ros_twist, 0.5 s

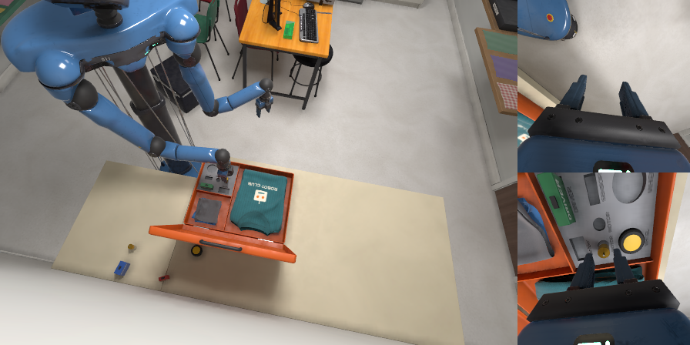R 410 158 94, 0 0 -100, -71 71 0, 36. L 192 563 151, 0 0 -100, 0 100 0, 60. Base. Camera 961 -76 1377, -33 28 -90, 56 82 5

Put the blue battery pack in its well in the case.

right_twist: {linear: {x: -0.013, y: -0.060, z: 0.062}, angular: {x: 0.00, y: 0.00, z: -0.17}}
right_gripper: {position: 0.038}
left_twist: {linear: {x: 0.000, y: 0.000, z: 0.000}, angular: {x: 0.00, y: 0.00, z: 0.00}}
left_gripper: {position: 0.060}
cmd_vel: {linear: {x: 0.000, y: 0.000}, angular: {z: 0.000}}
